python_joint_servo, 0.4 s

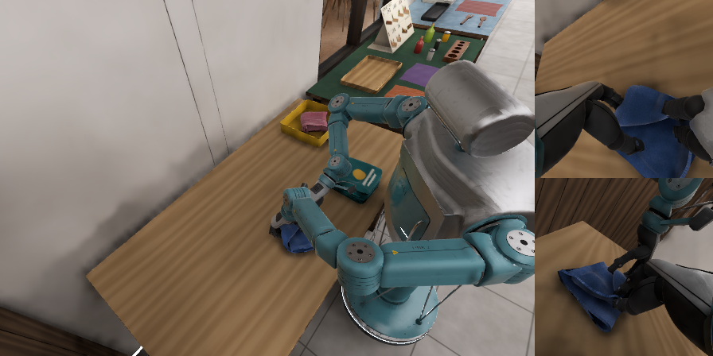R joints 66 54 -94 132 1 -50 79, 435 -90 849, 24 26 -93, 83 44 34, 0, tips 16 36 125, 24 51 126, 3 50 126. L joints 97 4 -106 77 78 -68 68, 503 -32 847, -39 6 -92, -91 15 39, 73, tips 15 -3 124, 21 -90 125, 4 -91 125. Torso joints 264. Base. Camera 548 473 1719, 3 -66 -75, -100 4 -7
right.servo_j([1.159, 0.939, -1.633, 2.309, 0.023, -0.876, 1.386])
right.gripper.move(0.000)
right.move_thumb(0.016, 0.036, 0.125)
right.move_index(0.024, 0.051, 0.126)
right.move_middle(0.003, 0.050, 0.126)
left.servo_j([1.693, 0.072, -1.843, 1.344, 1.361, -1.190, 1.190])
left.gripper.move(0.073)
left.move_thumb(0.015, -0.003, 0.124)
left.move_index(0.021, -0.090, 0.125)
left.move_middle(0.004, -0.091, 0.125)
torso.move(0.264)
base.move(0.000, 0.000, 0.000)

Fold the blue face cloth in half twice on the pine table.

right.move_thumb(0.017, 0.055, 0.118)
right.move_index(0.020, 0.038, 0.120)
right.move_middle(0.004, 0.044, 0.122)
left.servo_j([1.697, 0.071, -1.839, 1.344, 1.365, -1.193, 1.177])
left.gripper.move(0.068)
left.move_thumb(0.015, -0.006, 0.124)
left.move_index(0.021, -0.088, 0.125)
left.move_middle(0.004, -0.089, 0.125)
